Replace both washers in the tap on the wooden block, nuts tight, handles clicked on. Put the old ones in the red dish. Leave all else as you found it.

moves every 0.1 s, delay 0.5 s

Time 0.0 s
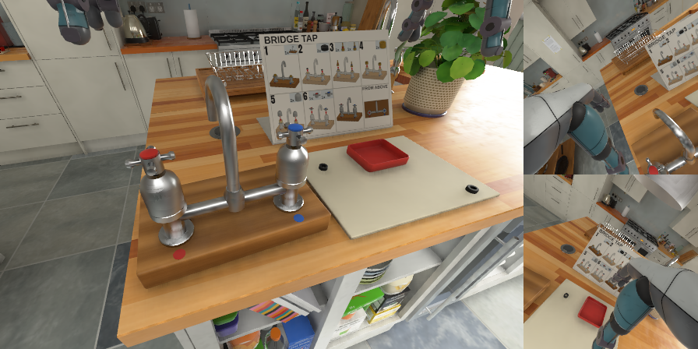C539 R570514357500600500469500595119t521486652i530630654m506630655e658527286 L452505327500600500531500405119t521514652i530370654m506370654e362490255 E482538

hold
R500498500 L500498500
R500494499e499498503 L500494500e501504507
R500488499e498495504 L500488499e502505512
R500484500e497491505 L500484499e503501512
R500479500e495489508 L501479499e504496511
R500475499e494487509 L501475499e505492510
R501477499e496486506 L500477500e504490508
R500478500501500500500e497484503 L500479500e503488505
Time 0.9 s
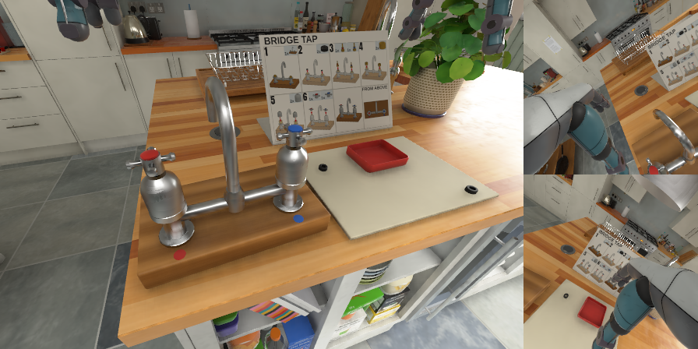C539 R570513357500600500469500595119t521486652i530630654m506630655e658528287 L452504327500600500531500405119t521514652i530370654m506370654e362491256 E482538

R500480500e498484502 L500480500e503487503
R500482500e498485502 L501483500501500501500e503488503
R500483500e498486502 L501483500e502488503
R500479500e497483503 L500478500e503485503
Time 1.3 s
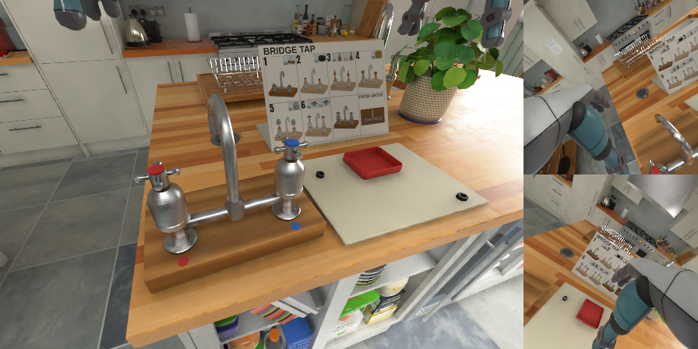C539 R570511359500600500469500595119t521486652i530630654m506630655e656531292 L451502328500600500531500405119t521514652i530370654m506370654e363497262 E482538

R500478500e498481502 L500477500e502484501
R500478499e498482502 L500479499e502485501
R500480499e498483501 L500480499e502485501
R500478500e498481501 L500478500e502483501
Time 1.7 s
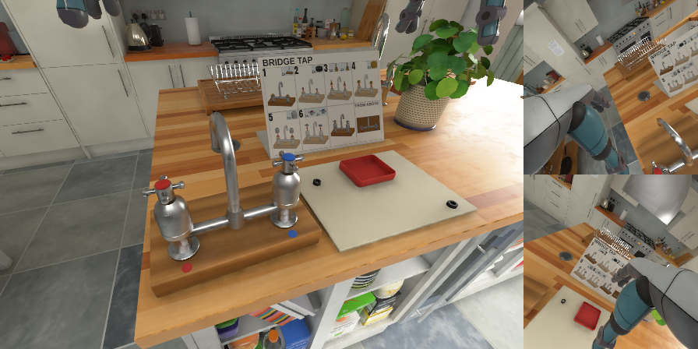C539 R569511360500600501469499595119t521486652i530630654m506630655e654532295 L451502330499600501531501405119t521514652i530370654m506370654e364500266 E482538

R500477500e498479500 L500477500e503482500
R500480500e499481500 L500480499e502484499
R500481499e499484500 L500482499e502486500
R500478499e498481500 L501478499e503482499
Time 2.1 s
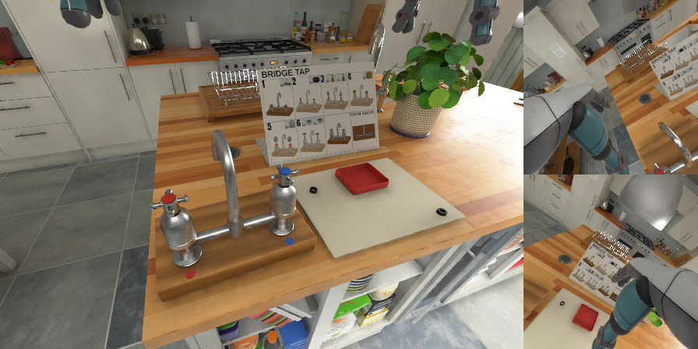C539 R568511362500600501469499595119t521486652i530630654m506630655e652534298 L450502332499600501531501405119t521514652i530370654m506370654e364503269 E482538

R500477500e499479499 L501476500e503480498
R500478499e499479498 L500478500e503482498
R500477499e500478497 L500478500e503482498
R500478500e499479497 L500480500e504484497
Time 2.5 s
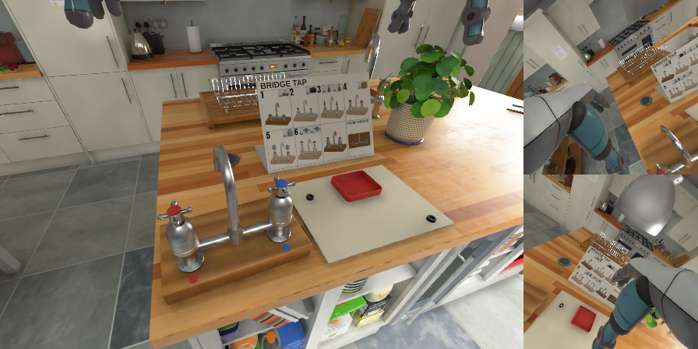C539 R568512365500600501469499595119t521486652i530630654m506630655e651535301 L449503335499600500531501405119t521514652i530370654m506370654e365505271 E482538

R500481501e499480497 L500481500e504486497
R500483502e500480495 L500482501e504486496
R499488502e501483494 L499488502e504490496
R499495502e500489495 L499495503e503498498
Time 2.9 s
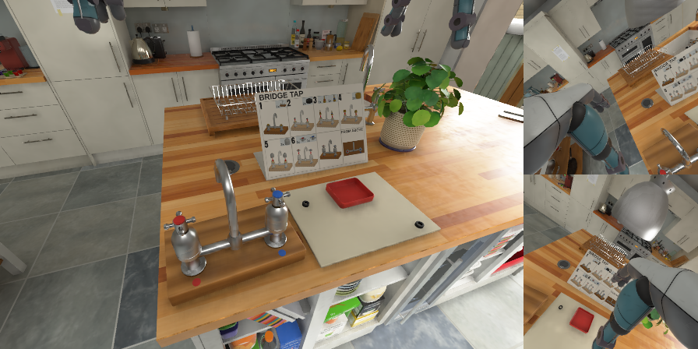C539 R566513369500600501469499595119t521486652i530630654m506630655e648538305 L448504339499600501531501405119t521514652i530370654m506370654e365509275 E482538

R499500503499500500500e499497499 L499501503499500499500e503505502
Le502508504
L500503502
hold
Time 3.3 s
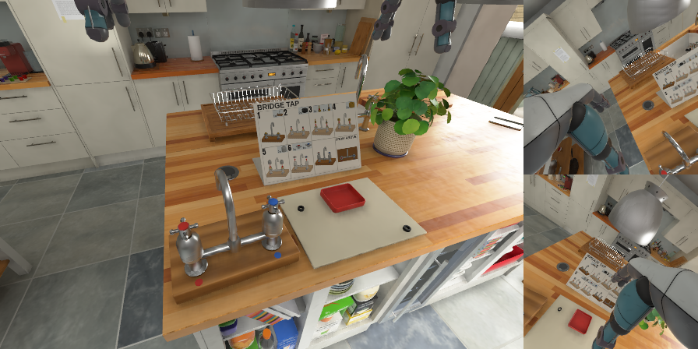C539 R564516375500600501469499595119t521486652i530630654m506630655e646540309 L446507345499600501531501405119t521514652i530370654m506370654e365513280 E482538

R501498498
hold
B499499500
B499496500
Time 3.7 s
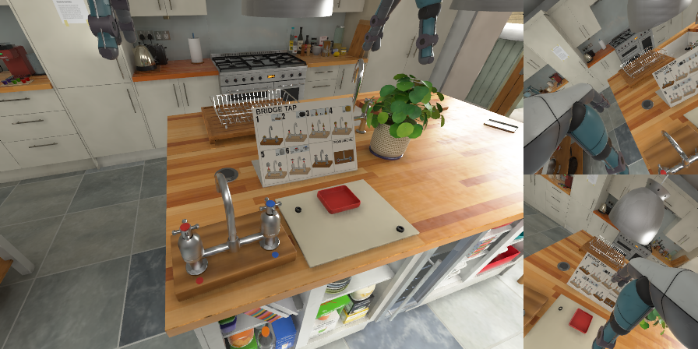C539 R563521379500600499469501595119t521486652i530630654m506630655e645542311 L445512349500600499531499405119t521514652i530370654m506370654e365519283 E482538

B498493501
B497490501
B495486501
L502498499 B494483501
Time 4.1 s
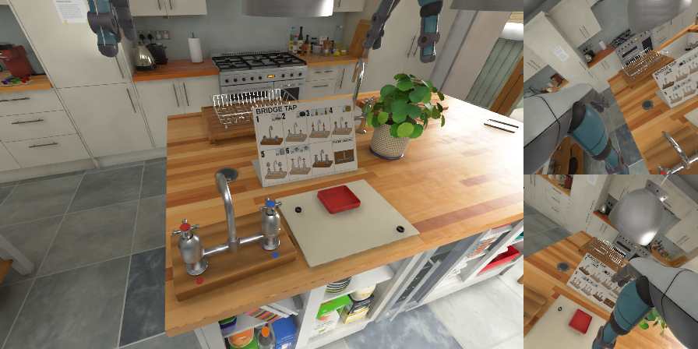C539 R563520379500600500469500595119t521486652i530630654m506630655e645542311 L445512349500600499531499405119t521514652i530370654m506370654e365518283 E482538

B494480502
B493478502
B492476502
B491473502
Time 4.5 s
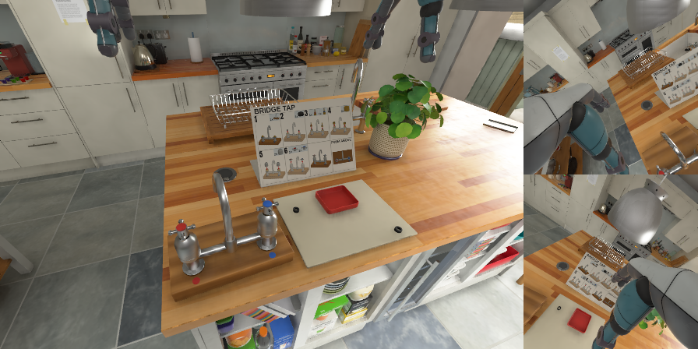C539 R563520379500600499469501595119t521486652i530630654m506630655e645542311 L445512349500600499531499405119t521514652i530370654m506370654e365518283 E482538

B490470502
B490468503
B489466503
B488465503
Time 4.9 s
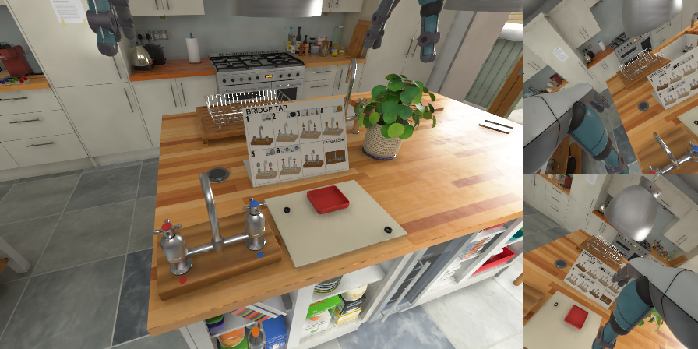C539 R563520379500600500469500595119t521486652i530630654m506630655e644542311 L445511349500600500531500405119t521514652i530370654m506370654e364518283 E482538

B488463503
B488462503
B487460503
B486459503
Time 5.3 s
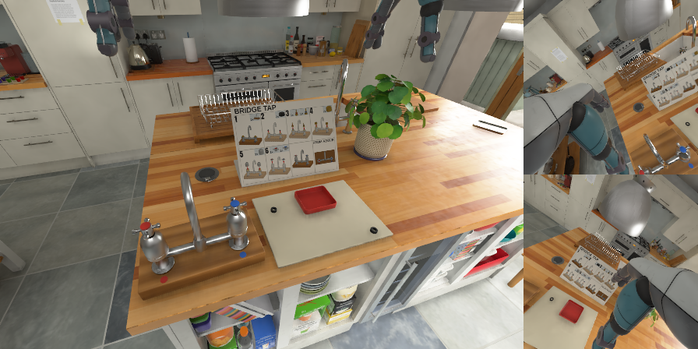C539 R563520379500600500469500595119t521486652i530630654m506630655e645542311 L445511349500600500531500405119t521514652i530370654m506370654e365518283 E482538

B486459504
B487459504
B487458503
B486458503
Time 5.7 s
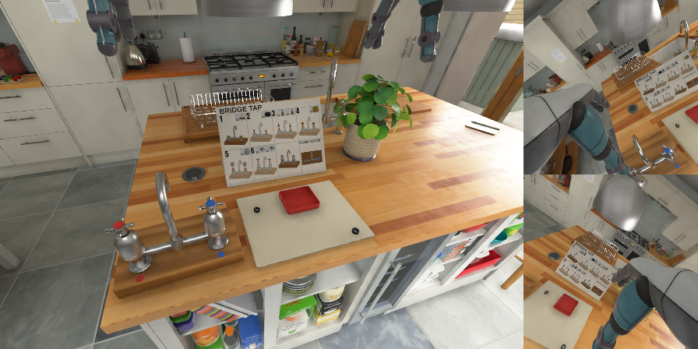C539 R563520379500600500469500595119t521486652i530630654m506630655e643542311 L445511349500600500531500405119t521514652i530370654m506370654e363518283 E482538

B486458503
B487459504
B487460503
B487461503
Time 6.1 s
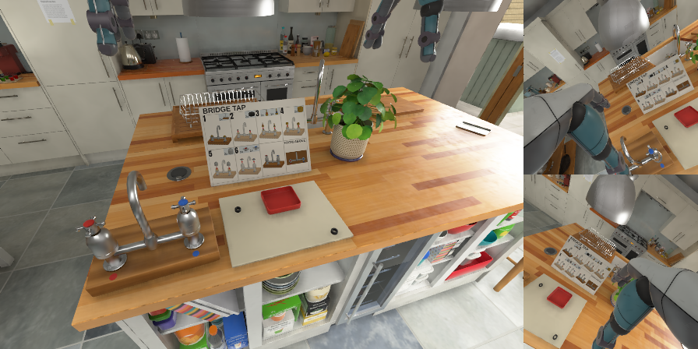C539 R563520379500600500469500595119t521486652i530630654m506630655e643542311 L445511349500600500531500405119t521514652i530370654m506370654e362518283 E482538

B488462503
B488464503
B489466503
B489468503
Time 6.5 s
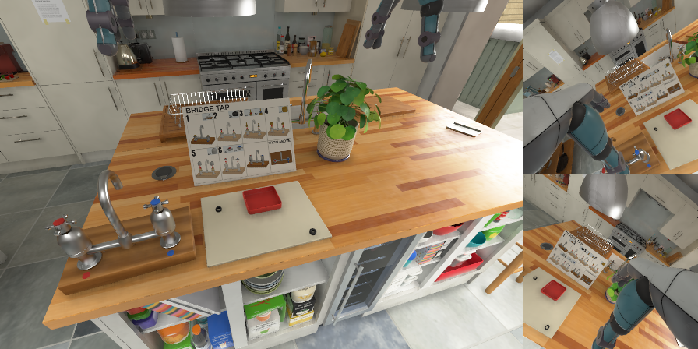C539 R563520379500600500469500595119t521486652i530630654m506630655e643542311 L445511349500600500531500405119t521514652i530370654m506370654e363518283 E482538

B490469503
B491471502
B492474502
B492477502
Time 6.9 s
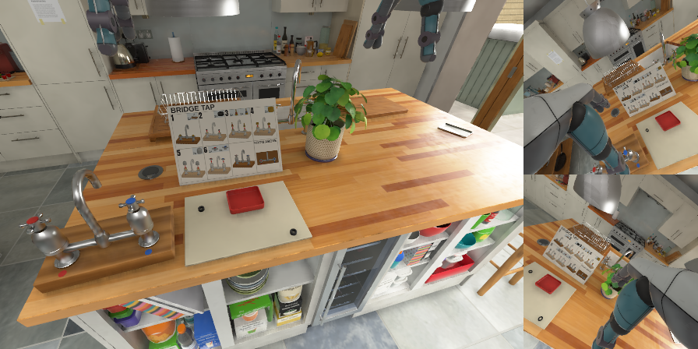C539 R563520379500600500469500595119t521486652i530630654m506630655e645542311 L445511349500600499531500405119t521514652i530370654m506370654e365518283 E482538

B493480502
B494483501
B495485501
B496488501
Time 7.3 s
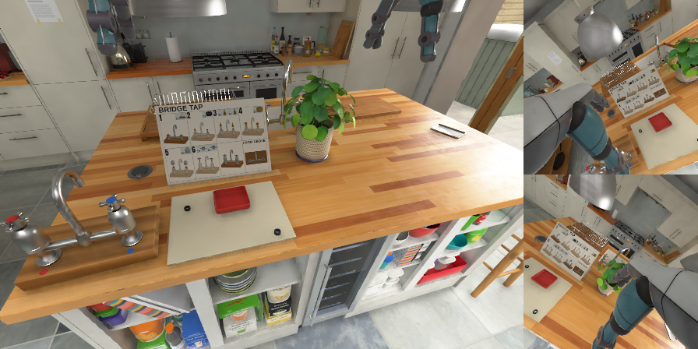C539 R563520379500600500469500595119t521486652i530630654m506630655e644542311 L445511349500600500531500405119t521514652i530370654m506370654e363518283 E482538

B497491501
B499495500
hold
hold
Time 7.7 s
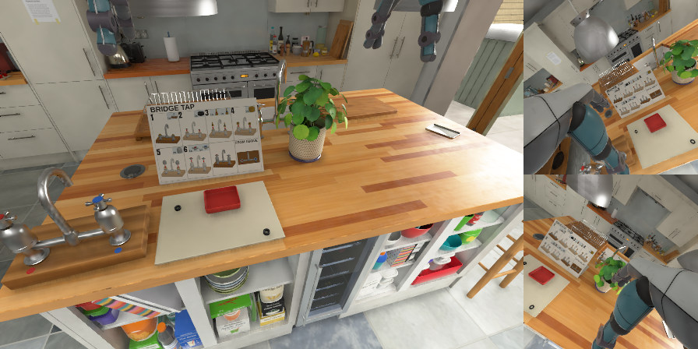C539 R563520379500600500469500595119t521486652i530630654m506630655e644542311 L445511349500600500531500405119t521514652i530370654m506370654e364518283 E482538

hold
hold
hold
hold
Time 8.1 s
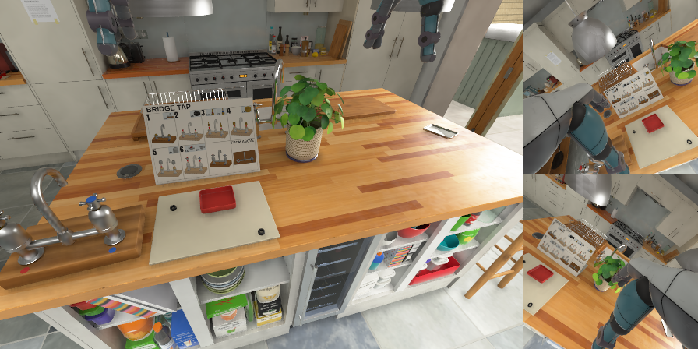C539 R563520379500600500469500595119t521486652i530630654m506630655e645542311 L445511349500600500531500405119t521514652i530370654m506370654e364518283 E482538

hold
hold
hold
E502499
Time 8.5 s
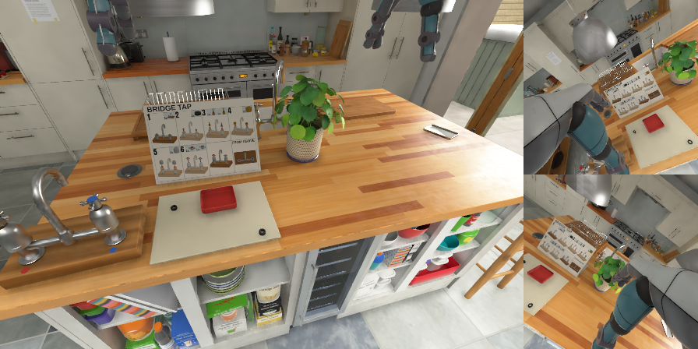C539 R563520379500600500469500595119t521486652i530630654m506630655e645541311 L445511349500600500531500405119t521514652i530370654m506370654e365518283 E482538

E518493
E547482
E582469
E610458
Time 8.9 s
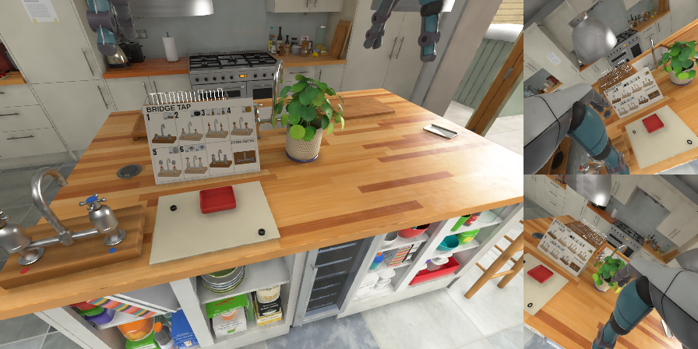C539 R563520379500600500469500595119t521486652i530630654m506630655e645541311 L445511349500600500531500405119t521514652i530370654m506370654e365518283 E482538

E622453
E615456
E590465
E555479
